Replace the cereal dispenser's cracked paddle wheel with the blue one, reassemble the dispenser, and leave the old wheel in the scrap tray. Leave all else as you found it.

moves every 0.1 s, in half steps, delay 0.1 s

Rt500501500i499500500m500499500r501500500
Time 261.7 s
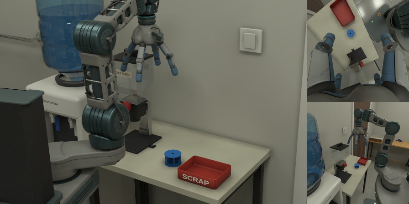C521 R490631663500600500406500533160t500407658i593500658m500593658r407500658e453588605

R500500500502500496500t500512500i488500500m500488500r512500500
R499502498509500492500
R499502498513500486500t500511499i489500499m500489499r511500499
R501504497514500485500t500511499i490500499m500490499r510500499
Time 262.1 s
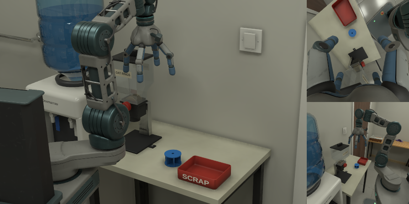C521 R490632663506600505406504534143t500419658i581500658m500581658r419500658e451588601

R500504500514500485500t500512500i489500500m500489500r511500500
R497506499514500485500t500512500i488500500m500488500r512500500
R497510499514500485500t500513500i488500500m500488500r512500500
R497514499512500486500t500512500i488500500m500488500r512500500
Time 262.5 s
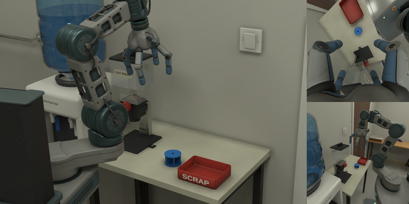C521 R490633663516598515407510534118t500433657i570500658m500570658r430500658e440590602

R498514497512500486500t500512500i488500500m500488500r512500500
R498514497513500486500t500512500i488500500m500488500r512500500
R502518499511504485500t500512500i488500500m500488500r512500500e425530525
R501532502507512483500t500512500i488500500m500488500r512500500e406534553
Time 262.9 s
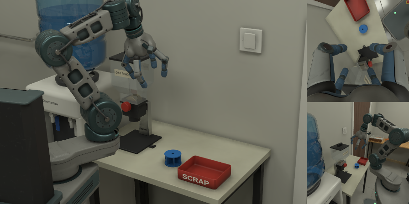C521 R490636663525594524408516535088t500448657i556500658m500556658r444500658e421596611

R499544503503518483500t500512500i488500500m500488500r512500500e392534575
R498552501502524482500t500512500i488500500m500488500r512500500e394524576
R501566497498530480500t500512500i487500500m500487500r513500500e403502557
R499580496494534480500t500512500i487500500m500487500r513500500e425480535
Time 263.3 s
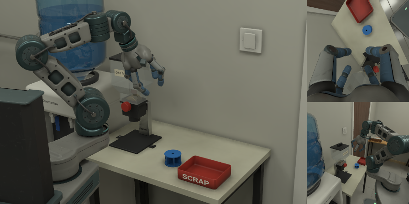C521 R491646664540589523416525548058t500464658i541500658m500541658r459500658e402602623

R497594495489534481500t500510500i487500500m500487500r513500500e460466509
R501600494489532481500t500505500i489500500m500489500r511500500e497456502
R505604497489530481500t500503500i494500500m500494500r506500500e520442532
R503606501490528482500t500503500i497500499m500497499r503500499e542442564
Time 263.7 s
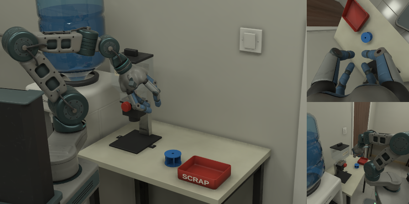C521 R491666663554584507433538564033t500475658i527500658m500527658r473500658e393596628

R501608502490526482500t500508497i490500496m500491496r510500496e565458576
R504606499492524481500t500501500i498500500m500498500r502500500e582484587
R506604501494522480500t500498501e587512600
R505602504496520476500e582544611
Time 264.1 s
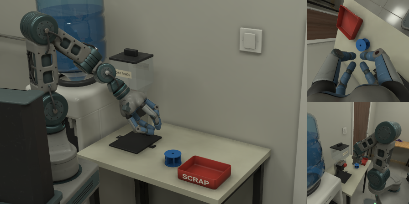C521 R493688662564576491451549572024t500479657i521500656m500522656r479500656e405588643

R505588504498520472500e565570611
R507572503501518470500t500499500i501500500m500501500r499500500e544580598
R506546501503514473500e524570573
R503524501504508481500e509548545
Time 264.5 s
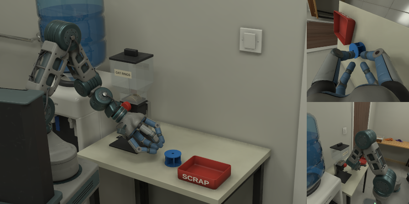C521 R494706662577561481474557578029t500476658i524500657m500524657r476500657e420603667

R501510502502504489500e502526523
Re500512510
hold
R501500502
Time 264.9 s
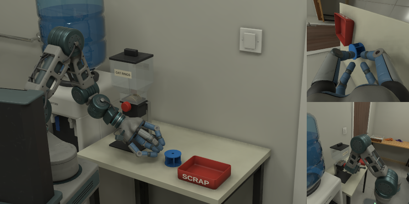C521 R494707662579557480478558579029t500476658i524500657m500524657r476500657e420606670

hold
hold
R512508496
R523516494
R526516492
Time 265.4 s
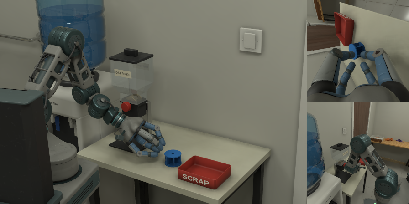C521 R496708662579557480478558578029t500476658i524500657m500524657r476500657e423608671

R524510493
R523506491
R521504492
R512502496
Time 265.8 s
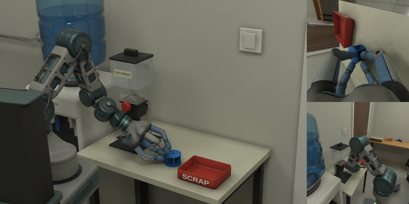C521 R501710661579557480478558578029t500476658i524500657m500524657r476500657e427609671

hold
hold
Rt500505500i495500500m500495500r505500500
hold
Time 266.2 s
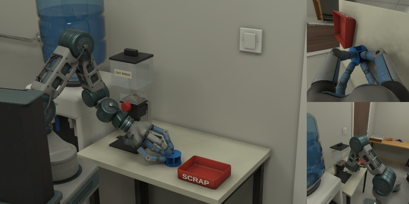C521 R502710660579557480478558578027t500477658i523500657m500523657r477500657e428609671

Rt500506500i495500500m500495500r505500500
Rt500501500i495500500m500495500r505500500
Ri495500500m500495500r499500500
Ri495500500m500495500r499500500
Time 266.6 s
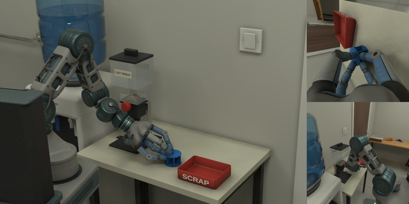C521 R502710660579557480478558579018t500480658i517500658m500518658r481500658e428609671

Rt500504498i497500498m500497498r505500498
Rt500508496i492500495m500492495r511500495
Rt500512495i487500492m500487492r517500492
Rt500511495i486500492m500486492r517500492
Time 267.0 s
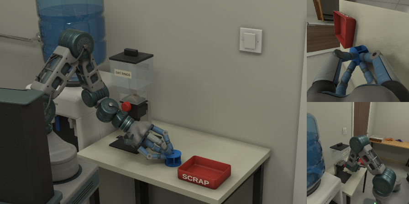C521 R502710660580557480478558579015t500481657i515500657m500516657r482500657e428609671

hold
hold
R499484498
R499464498500500507500
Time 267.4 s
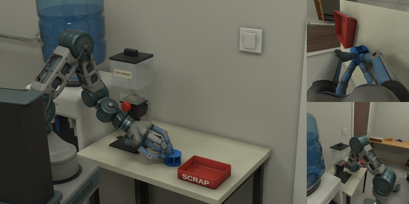C521 R503709660580556480479558578014t500482657i514500656m500515656r483500657e428609671

R498462494499498520500
R499468488498496533500t500503499m500490495r508500496
R495466479499496544500t500504498i488500493m500488494r510500495
R492462474500494553500
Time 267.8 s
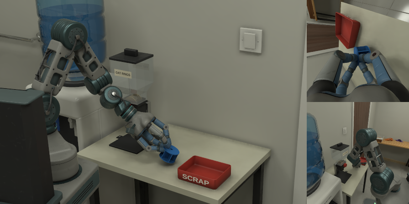C521 R501701658567572481465553578007t500487655i513500655m500513655r487500655e423595658

R491464477502490562500
R493470483504486565500i488501493
R498480497507486566500i488501493r510501494
R503492508507486566500i488501493m501488493r510501494
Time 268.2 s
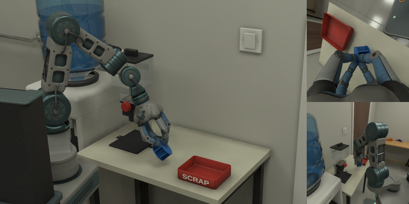C521 R498696655529595487440529574007t500487655i513500655m500513655r487500655e425590649

R506508520508484565500i488501493m501488493r510501494
R511518526511486561500i488501494m501488494r509501495
R510522525512490552500i488501494m501488494r509501495
R510522518511492544500i487502493m501488494r510502495e597536503
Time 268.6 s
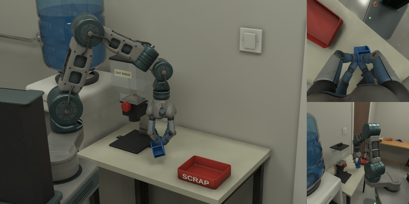C521 R499698660488599494427495568007t500487655i513500655m500513655r487500655e448594650

R507518510507494531500i487502493m502488494r510502495
R503512505506496520500t500504499i487502493m502488493r510502495
R501506502505498511500t500501500i491502495m502492495r505502497
Ri491502495m502492495r505502497
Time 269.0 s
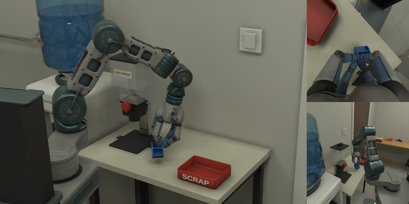C521 R499701661471596498427480565008t500486656i513500655m500513655r487500656e459599650

Ri491502495m502492495r505502497
Ri491502495m502491496r505502497
R499502498i491502495m502491496r505502498
R499512498499500498500t500501500i491502495m502491496r505502498
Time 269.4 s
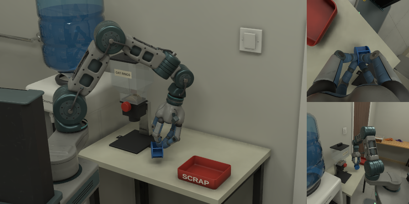C521 R499701661471596498427479565008t500486656i513500655m500513655r487500655e459599650

R498522497i490502495m502491496r505502498
R496524498501500497500i490502494m502491495r505502497
R496520498t500501499i493502496m502493496r504502498
Ri498501499m501498499r501501500
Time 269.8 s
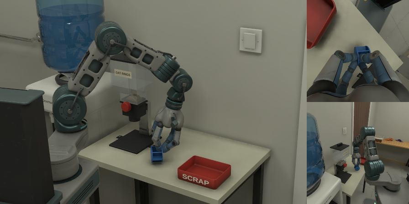C521 R499705661472596498427480565008t500486656i513500655m500513655r486500656e460600650

R500504500t500499500i501500500m500501500r499500500
Rt500496500i503500500m500503500r497500500
Ri503500500m500503500r496500500
hold
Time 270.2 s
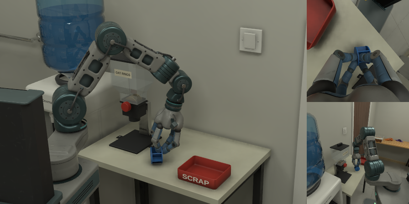C521 R498706661473596498427481565014t500483656i516500656m500516656r484500656e460600650

hold
Rt500498501i503500501m500503501r498500501
Rt500497501i503500501m500503501r497500501
Ri504500501m500503501
Rt500498501m500503501
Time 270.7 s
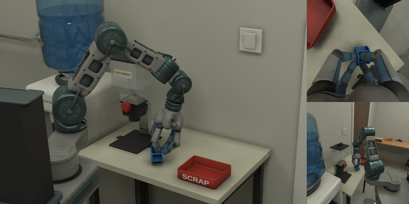C521 R498706661473596498427481565020t500480657i519500656m500519656r481500657e460600650

Ri502500501r498500501
hold
R500492500
R500472500
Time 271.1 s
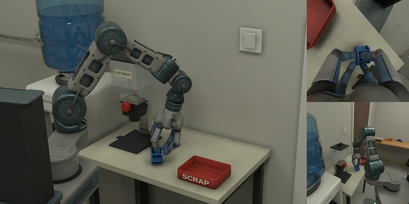C521 R498706661473596498427481565023t500478657i521500657m500521657r479500657e460600650

R500454500
R500450500
R500458500
R502476499
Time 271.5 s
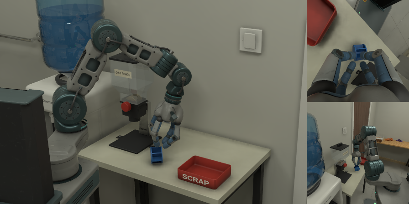C521 R498697661473596498427481565024t500478657i521500657m500521657r479500658e456596649

hold
hold
hold
Rt500499501i502500501m500502501r498500501
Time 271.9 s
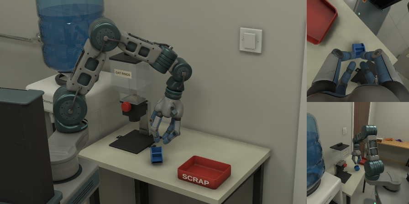C521 R499695661473596498427481565024t500478658i521500657m500521657r479500658e455596649

Rt500486505i516500505m500515505r479500506
Rt500461507i550500506m500539507r446500505
Rt500446502i586500489m500559502r423500493
Rt500448495i576500482m500557495r421500477
Rt500465493i548500481m500538493r448500477
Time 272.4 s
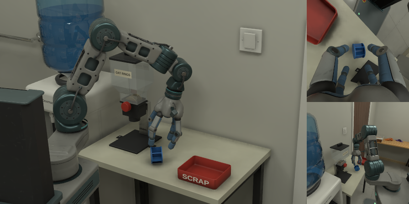C521 R499695661473596498427481565095t500441665i567500664m500556665r431500664e456596649

Ri520500488r479500487
Ri512500491r488500491
Ri509500493
R500494500501500497500t500508500i508500493m500493500r494500495
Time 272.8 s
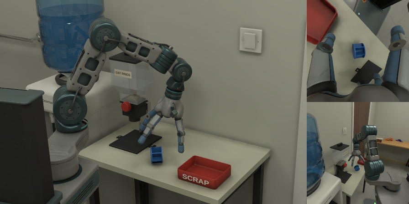C521 R499695661473596498427481565160t500407658i617500643m500593658r380500641e456596649

R501478494504504492500t500512500i505500496m500489500
R500458490508512487500t500510499m500489499
R501442487512520482500t500510499m500490499
R498430490515530480500t500511499m500490499
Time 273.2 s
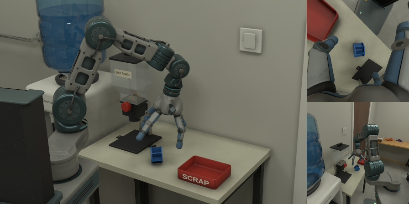C521 R499689660480598503429483569144t500419658i624500638m500582658r376500638e447592646

R493420493520540479500t500512500m500488500
R486412497522548480500t500512500m500488500
R481408504525554483500t500513500m500488500
R475408513526558489500t500512500m500488500
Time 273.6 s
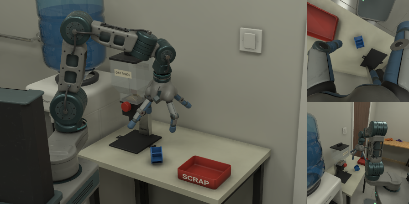C521 R497671659500598521451482585115t500434657i624500638m500568658r376500638e428588642

R469408519527558493500t500512500m500488500
R465410527528558498500t500512500m500488500
R462412533531556503500t500512500m500488500
R460416537532556507500t500511500m500488500
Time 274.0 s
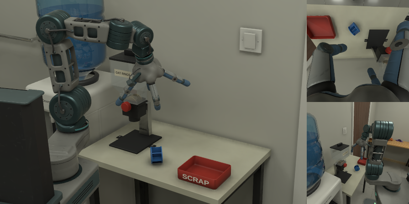C521 R492654663516593534484469594089t500448657i624500638m500556658r376500638e416588645

R460422540531556513500t500505500m500489500e464500508
R458428544530554516500t500503500m500495500e458496492
R457432547530554518500t500502500e457496481
R461436546529554521500t500506499i498500502m500494498r501500501e456496475
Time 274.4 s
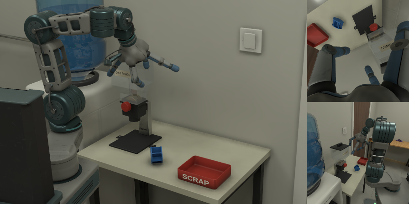C521 R482635673528585545530448580067t500458657i624500638m500544658r376500638e404588646

R464444547529554524500t500501500i500500501m500498500r500500499e459496470
R466450546529552524500t500499500r500500499e464498476
R469456546528552527500i501500499r499500499e473500485
R474460543527552528500
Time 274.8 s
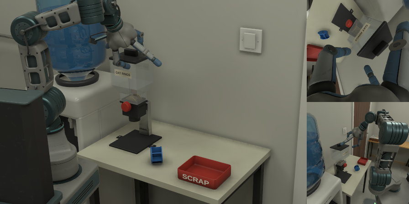C521 R475624682532581549562443553062t500460657i623500639m500541657r377500638e397588642

R477468538527552528500
R479474536528552529500
R482480534526552531500
R489484530526550531500
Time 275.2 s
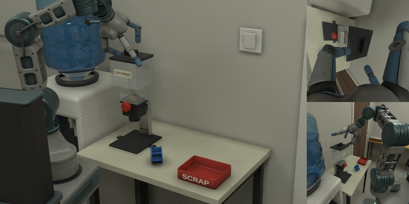C521 R470616692535578551589455507064t500459657i624500638m500542658r375500638e392588639

R491490526526550531500
R495494521526550531500
R498498518525548529500
R501502516524544524500
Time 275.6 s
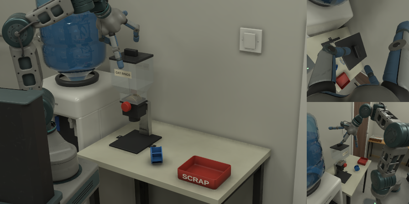C521 R468614696537577552593475471064t500459657i624500638m500542658r375500638e390588638

R504504512520536522500
R504506509514526520500
R511514509503514515500
R514520513495504511500
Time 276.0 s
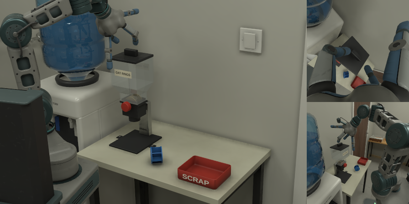C521 R469615699537577553582499443064t500459657i624500638m500542658r375500638e390588637

R510514508
R504506502498500501500
R499498498
hold
